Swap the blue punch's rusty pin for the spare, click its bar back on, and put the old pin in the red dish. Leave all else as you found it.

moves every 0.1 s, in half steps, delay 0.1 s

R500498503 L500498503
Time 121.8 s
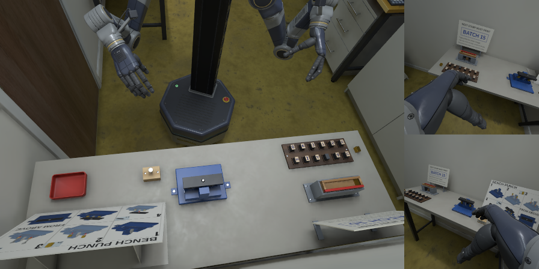C562 R468674395553584489522474406096t515488623i521606624m504606625r487607622l472604602e437698474 L600664411439571465439486578096t515512623i521394624m504394625r487393622l472396602e612698472

B504499505
B514496519
B527492537
B538489552
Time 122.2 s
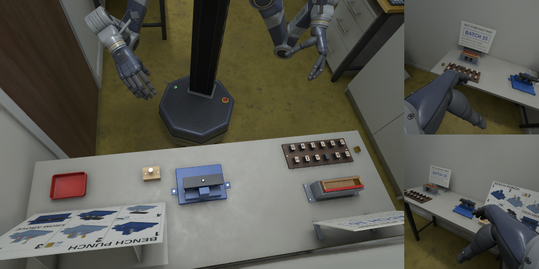C562 R471673391553584491525474407096t515488623i521606624m504606625r487607622l472604602e437698469 L602664411440571463436486576096t515512623i521394624m504394625r487393622l472396602e611698472

R494506492 B545487560
B547487562
B544488559
B536490550
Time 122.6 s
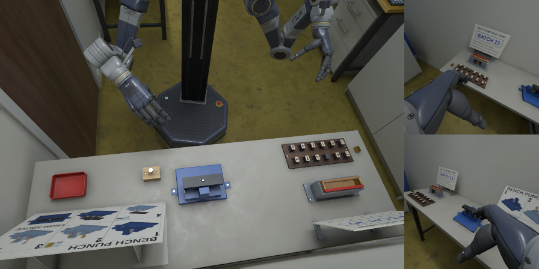C562 R482675364554584502542475413096t515488623i521606624m504606625r487607622l472604602e435698438 L607664408448571453424486563096t515512623i521394624m504394625r487393622l472396602e607698471

B525493536
B512497518
hold
hold
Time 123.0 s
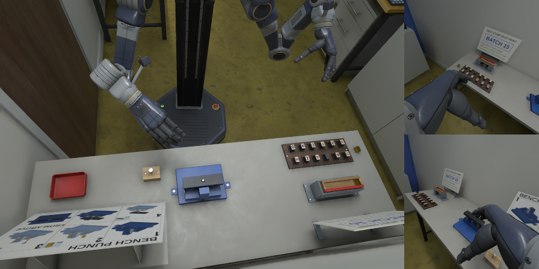C562 R491674353554584507550475417096t515488623i521606624m504606625r487607622l472604602e437698418 L611664408452571448418486556096t515512623i521394624m504394625r487393622l472396602e604698471

hold
hold
hold
hold
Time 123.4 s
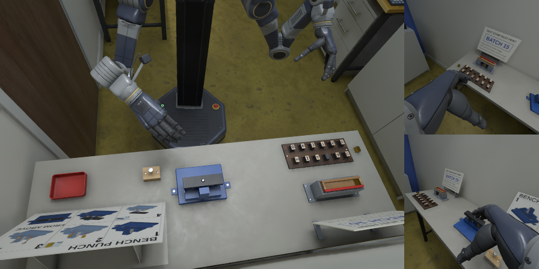C562 R491674354554584506549475417096t515488623i521606624m504606625r487607622l472604602e437698419 L611664409452571448418486556096t515512623i521394624m504394625r487393622l472396602e604698471

hold
hold
hold
hold
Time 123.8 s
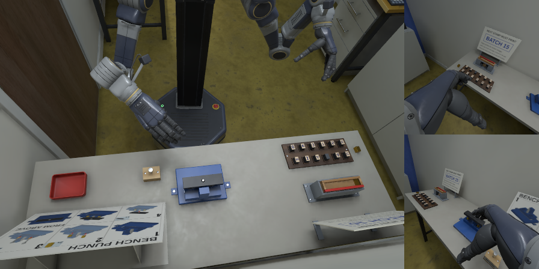C562 R491674354554584506549475417096t515488623i521606624m504606625r487607622l472604602e437698419 L611664408452571448418486556096t515512623i521394624m504394625r487393622l472396602e604698471

Lm500503500
Li498500500m500520498r500513502l500503502
Li496500500m500547483r501546492l502524507
Li495500500m502555459r502560468l506556494
Lm503537455r502547450l507560465
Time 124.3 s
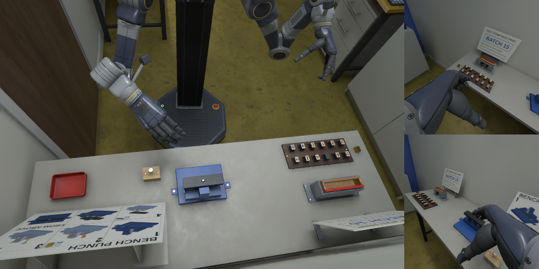C562 R491674354554584506549475417096t515488623i521606624m504606625r487607622l472604602e437698419 L611664408452571448418486556090t515512623i519395624m504420621r488414623l472404606e604698471

Li498500500m502514469r502519457l504535454
Lr501504477l501507468
Lr500500492l500499487
Lm500500499
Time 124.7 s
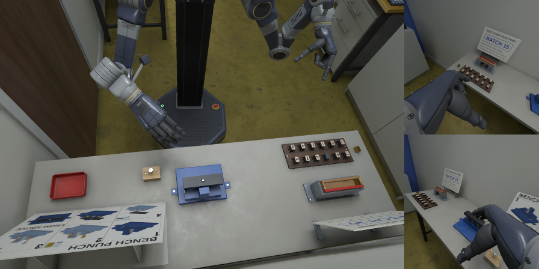C562 R491674354554584506549475417096t515488623i521606624m504606625r487607622l472604602e437698419 L611664408452571448418486556072t515512623i515395624m506457576r490460569l478462565e604698471

Rm500497500 Lr500500498l501500498
Ri498500500m500480498r500487501l500497502 Lr500500499l501500498
Ri496500500m501453483r500460494l502476507
Ri495500500m502445459r502440468l506444494 Ll500500499
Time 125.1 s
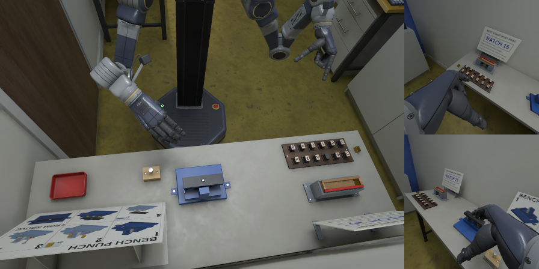C562 R491674354554584506549475417096t515488623i521606624m504599625r487603622l472604603e437698419 L611664408452571448418486556072t515512623i515394624m506457575r490460566l479461560e604698471

Rm502463455r503451451l507440465
Ri498500500m501486469r503478455l504465454
Rl501493468
Rl500501487
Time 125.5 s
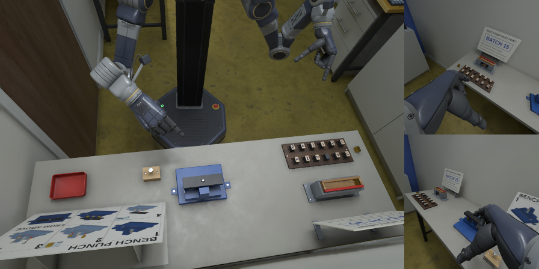C562 R491674354554584506549475417071t515488623i516604624m506544578r490540575l479537574e437698419 L611664408452571448418486556072t515512623i515394624m506457575r490460566l479461560e604698471

Rt500501500i500498500r500500497l501501495 Lt500498500i500501500
R502502489503502497500t500510501i500490501 L488502489500504500500t500490502i500509502
R507506469507508495500t500514501i500487501 L472506471499508499500t500487501i500512501
R515510446511514494500t500515501i500485501 L454512450497512500500t500486501i500515501
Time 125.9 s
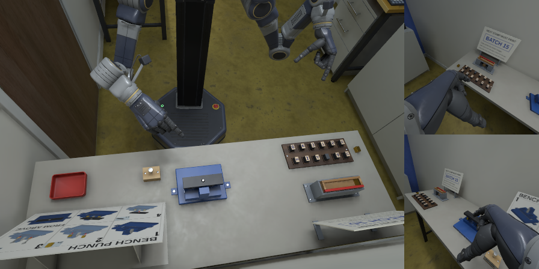C562 R491674353555584507549475416066t515491624i515601625m506543575r490540566l479539560e438698418 L611664407452571449419486557066t515509624i515398625m506457575r490460566l479461560e604698470

R518514427517518491500t500513500i500488500 L439516433497518500500t500489500i500512500
R519522417518520489500t500511500i500488500m500500499r500500499l500500499 L433518425496520499500t500498500i500503500
R521528416519522488500t500502500i500499500r499500500 L432518424496520499500t501479499i501520499m500500498r500499498l500500499
R521534418519522488500t500501500i499500500 L430518425496520499500t500496500i500503500m500500499r500499500l500499500e487508469
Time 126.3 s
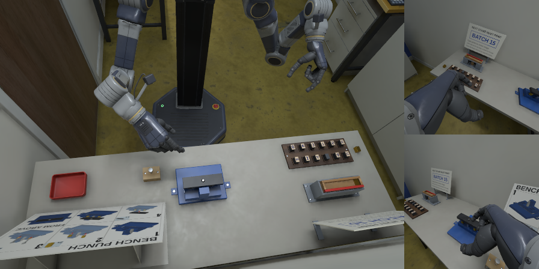C562 R495678337560579509537483409039t515509624i515583625m506543575r490540566l479539560e440694412 L599668393446570454427488567045t515494625i515413625m506457575r490460566l479461560e601701463

R519542423519522488500r500500501 L430518425496520499500l501500500e490504469
R517548434516522488500 L432516424494520500500t499506500i499493500m500500501r500500501l500500501e493504466
R513548447514520491500 L432518424494520500500e496500463
R508538461510514493500 L432518424496518499500
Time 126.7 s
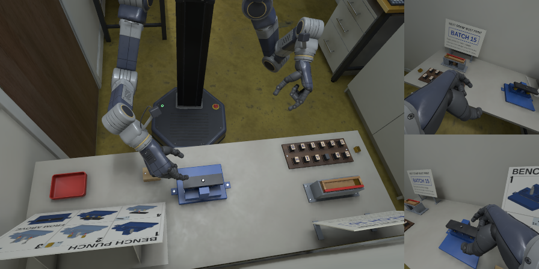C562 R500687321569572511521494402038t515510624i515583625m506543574r490540566l479539559e444691407 L583672376439569461438490578038t515489625i515417625m506457574r490459566l479461560e599702456

R506526476507510495500 L432518424496518499500
R502516489504506498500 L433518422494520500500
R500504497501502499500 L433518422494520500500
R499498501 L432522424496520499500
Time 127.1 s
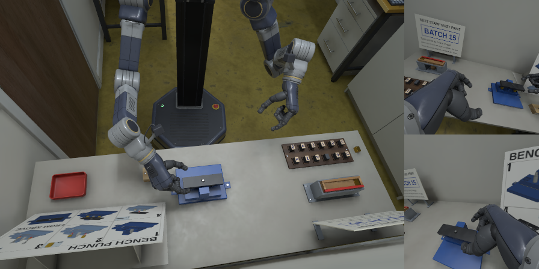C562 R502693314572568510513500401038t515510624i514583625m506543574r490540566l479539559e447690406 L568676359434569469451492587038t515490625i515417625m506457574r490459566l478461560e599701447

L435524423496520499500e504482452
L435526423494518500500e502480450
L435528423494518500500
L435532423496520499500
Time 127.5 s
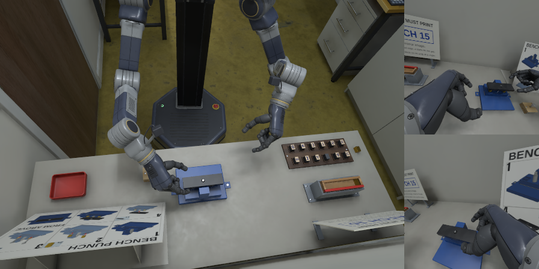C562 R502693314573568510513500401038t515510624i514583625m506543574r490540566l479539559e447690406 L553682342431568478465495594038t515490625i515417625m506457574r490459566l478461560e600697435

L436534425496520499500
L440532429494518500500
L448530436494516500500
L460522449496512499500
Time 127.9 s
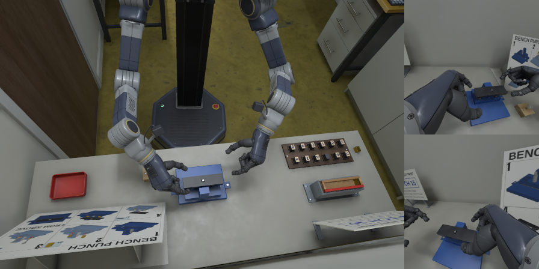C562 R502693314573568510513500401038t515510624i514583625m506543574r490540566l479539559e447690406 L538689326428568487480498598038t515490625i515417625m506457574r490459566l478461560e597692423

L473514467497506500500
L487506482499502501500
hold
hold
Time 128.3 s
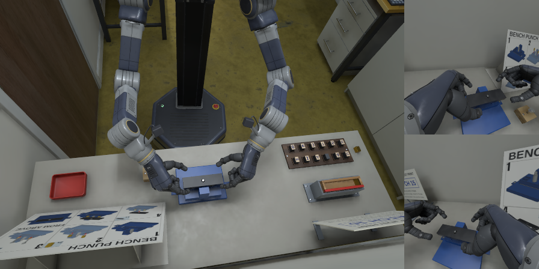C562 R502693314573568510513500401038t515510624i514583625m506543574r490540566l479539559e447690406 L531694318428568491487499599038t515490625i515417625m506457574r490459566l478461560e594689416

hold
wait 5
R500496503 L500498503
L499498504
hold
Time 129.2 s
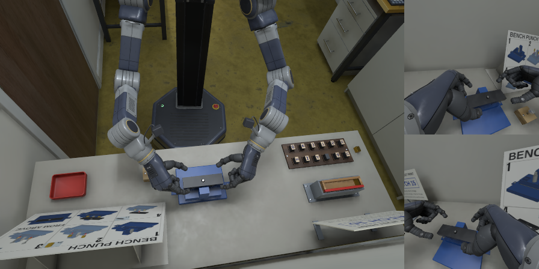C562 R502693314573568510513500401038t515510624i514583625m506543574r490540566l479539559e447690406 L532693318427568491487500599038t515490625i515417625m506457574r490459566l478461560e593689416

L500498503
hold
Rt500501500i501498500 Lt500498500i500502500
R507508504t500505500i501495500 L492506500t500494500i500505500e500496497
R517520505i500495500 L480518498e496500496
R523526505t500504500i500495500 L477526498499500499500t500496500i500505500
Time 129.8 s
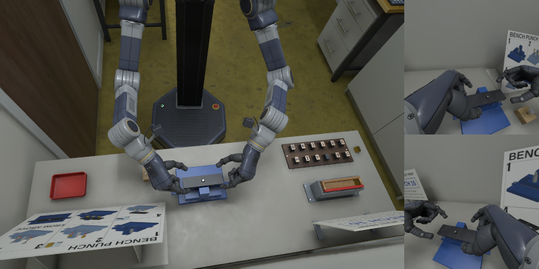C562 R503694314573568510513500401035t515512624i515581625m506543574r490540566l479539559e447690406 L531694318427568491487500599035t515488625i515419625m506457574r490459566l478461560e594689416

R520528505t500504500i500495500 L480526498t500497500i500505500
R511524502i500495500 L487522499t500496500i500505500
R506520503t500504500i500495500 L493518502t500496500i500505500
R502510504t500504500i500496500 L497512503t500496500i500505500
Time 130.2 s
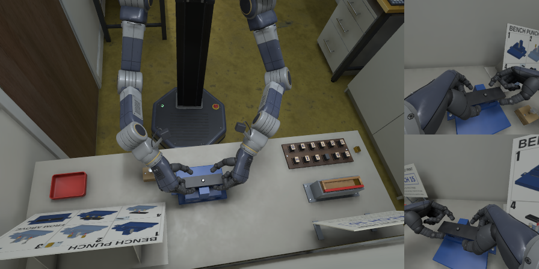C562 R507700315572568510513500401027t515517624i515575625m506543574r490540566l479539559e449692407 L527700317428569490487500599027t515482625i515425625m506457574r490459566l478461560e592691417

R500504503t500504500i500496500 L500504503t500495500i500505500
Rt500504500i500496500 Lt500495500i500505500
Rt500504500i500495500 Lt500495500i500501500
Rt500504500i499500500 Lt501484496i502517496m500500499r500500499l501500499
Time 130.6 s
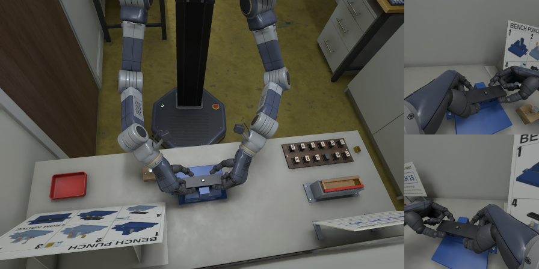C562 R507702315573568510513500401021t515521624i515571625m506543574r490540566l479539559e449693408 L527701317428568490487500599020t515478625i515429626m506457574r490459566l478461560e591692417

Rt501515496i502485496r500500499 Lt504462484i506538483m500500497r500500497l501500497
Rt504537485i506463484m500500497r500500497l500500498 Lt508446468i511552465
Rt507553469i510449467 Lt508445466i511553463m500500497r500500497l501500497
R499496501t508554467i511448464m501500497r500500497l501500497 Lt508445465i511554462m500500497r500500497l501500497
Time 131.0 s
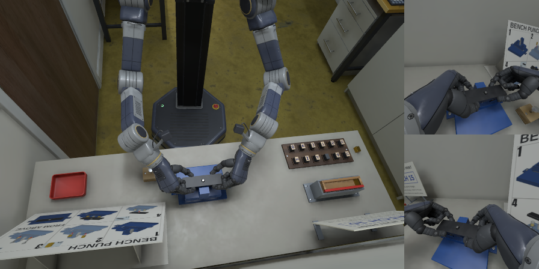C562 R507702315573568510513500401016t515525624i515569625m506543572r490540564l479539558e449693408 L527702317428569491487500599015t515474624i515430625m506457572r490459563l479461557e591692417

R499490501t508554467i511447464m501500497r500500497 L503488497499500501500t508448467i512556463m500500497r500500497
R497478497t508551469i512444464m500500497r500500497l501501498 L505478494t508450469i512558463m500500497r500500497l500500498
R497466494t508549470i512443464m500500497r500500497l500500498 L505468494t509452470m500500497r500500497l500500498
R497464494m500500497r500500497l500500498 L504464496
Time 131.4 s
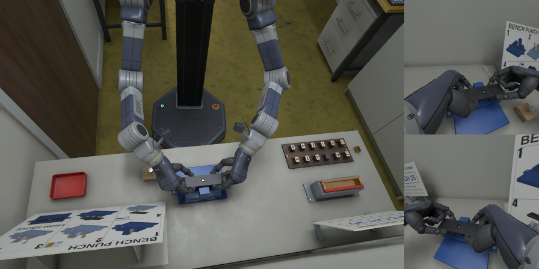C562 R508700316572568511514501401014t515529623i514573624m506543568r490540561l479540555e449693408 L526699318427568491488500599014t514470623i514426624m506457568r490460560l479461554e591691417

R497468494 L503468494i513559463m500500497r500499498l500499498
R496476499t507544472i513439462m500500497r500501498l500501498 L503476497t507455472i513562462m500500497
R496482502t506541474 L503480503
L504488504t506460474i514567461m500499498r499499499l500499499
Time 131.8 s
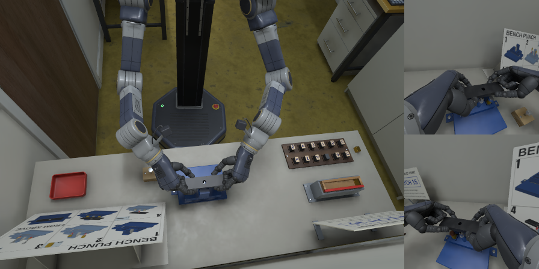C562 R508694314572568510513500401010t516537621i514581623m507543565r490540558l479540553e449691406 L526694317427568491488500599010t516463621i514419623m506456564r490459557l479460552e592689415

Rt505538476m500501499r499501499l500501499
R496496502
Rt504535480i512437468m500501499r500501499 Lt505461475m500499500r500499499l500499499
R496496502t502517493i505466493 L504496501
R496494502t500500499i500501500m500499501r500499501l500499500 L504494501
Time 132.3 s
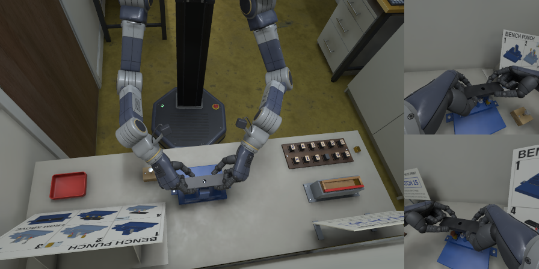C562 R508694315573568510514500401010t516537621i514581623m507544563r490541557l478542552e449690405 L526693317427568491488500599010t516462621i514419623m506455562r490458556l478459551e592689415

R496492502t500500499i500503500m500499501r500499501 L504492501
R497492503t499500499i499506499 L506492500
Rt499498500i499504500 L520494502
Rt499488502i500504501m500500503r500500502l501500502 L540494507
